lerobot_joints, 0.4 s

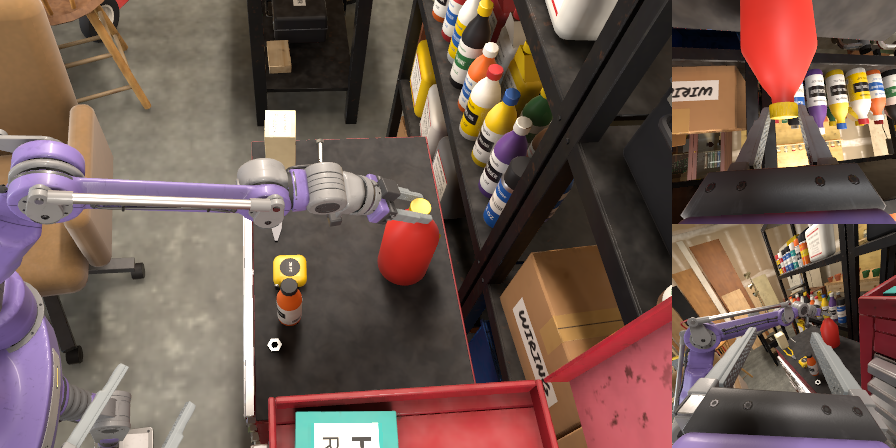R joints 31 -19 92 88 95 111, 359 -122 474, 44 90 -7, 80 -42 -43, 80. L joints 5 35 100 -10 30 13, 784 270 235, 81 17 -57, -20 98 0, 39. Torso joints 320. Camera 517 -331 1202, 9 51 -86, 99 -8 6
{"right_j1.pos": 31.5, "right_j2.pos": -19.1, "right_j3.pos": 91.9, "right_j4.pos": 88.4, "right_j5.pos": 95.4, "right_j6.pos": 110.6, "right_grip.pos": 100, "left_j1.pos": 5.1, "left_j2.pos": 34.8, "left_j3.pos": 100.4, "left_j4.pos": -10.2, "left_j5.pos": 30.1, "left_j6.pos": 13.2, "left_grip.pos": 48, "t1.pos": 319.6}

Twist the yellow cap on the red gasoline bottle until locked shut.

{"right_j1.pos": 31.2, "right_j2.pos": -19.0, "right_j3.pos": 91.7, "right_j4.pos": 88.4, "right_j5.pos": 95.1, "right_j6.pos": 110.6, "right_grip.pos": 100, "left_j1.pos": 12.7, "left_j2.pos": 37.6, "left_j3.pos": 98.9, "left_j4.pos": 35.9, "left_j5.pos": 38.1, "left_j6.pos": -43.7, "left_grip.pos": 0, "t1.pos": 318.8}
